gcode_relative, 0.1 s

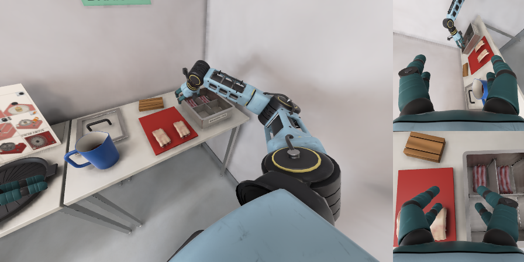R 612 -411 159, 61 -13 -78, -21 -98 0, 66, tips 19 -41 131, 19 41 131, -19 41 131, -19 -42 131. L 417 107 341, 23 -95 -22, -34 13 -93, 112, tips 19 66 131, 19 -66 131, -19 -66 131, -19 66 131. Base. Camera 114 -53 534, 52 -45 -72, -65 -76 0

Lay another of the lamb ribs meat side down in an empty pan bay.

T1 G91 G1 X-9.2 Y19.5 Z-5.2 A-0.1 B0.1 C-0.5 S65.5
